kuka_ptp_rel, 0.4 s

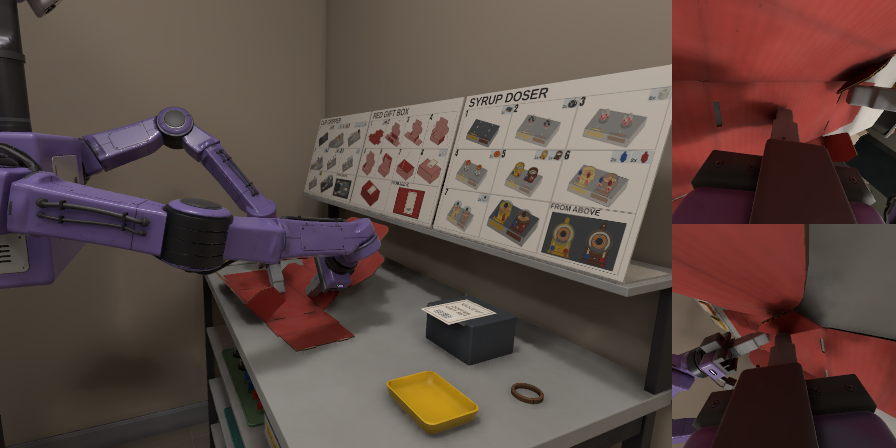R joints 77 22 95 48 -25 -93 42, 606 -68 902, -21 67 -71, -2 -73 -68, 0. L joints 118 12 28 88 15 -32 12, 550 36 876, 8 -55 -83, 10 -82 56, 0. Torso joints 750. Base. Camera 311 -922 1225, 37 91 -18, 93 -38 2

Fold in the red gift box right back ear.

R: PTP_REL {A1 0.27, A2 13.64, A3 1.58, A4 16.17, A5 -8.33, A6 7.56, A7 -4.51}
R: GRIP(0.2)
L: PTP_REL {A1 -0.16, A2 0.21, A3 0.02, A4 -0.08, A5 -0.02, A6 -0.07, A7 -0.17}
